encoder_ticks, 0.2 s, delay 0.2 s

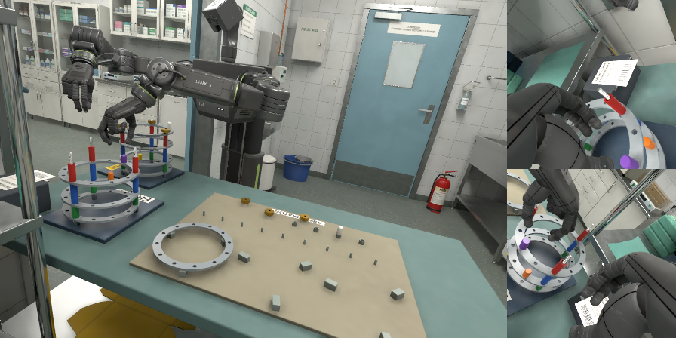R joints 93 15 -79 66 87 -66 3, 629 26 246, -1 0 -100, 65 76 -1, 30, tips 12 18 105, 20 61 105, 6 60 105, -8 34 55, -18 33 50. L joints 84 47 -78 95 67 -63 33, 615 179 187, 3 -3 -100, -95 31 -4, 30, tips 12 -18 105, 20 -60 106, 5 -61 105, -8 -34 55, -18 -33 50. Torso joints 742. Base. Camera 969 882 400, -76 -56 -33, -62 77 13
3109,2218,1150,2804,3035,1303,2080,30,12,18,105,20,61,105,6,60,105,-8,34,55,-18,33,50,3004,2585,1159,3126,2811,1329,2419,30,12,-18,105,20,-60,106,5,-61,105,-8,-34,55,-18,-33,50,742,0,0,2048

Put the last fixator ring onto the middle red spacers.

3096,2109,1160,2604,3037,1327,1982,30,12,19,105,19,60,106,6,60,105,-8,34,55,-18,33,50,3030,2493,1208,2903,3030,1312,1996,30,12,-18,105,20,-60,106,5,-61,105,-8,-34,55,-17,-33,50,742,0,0,2048
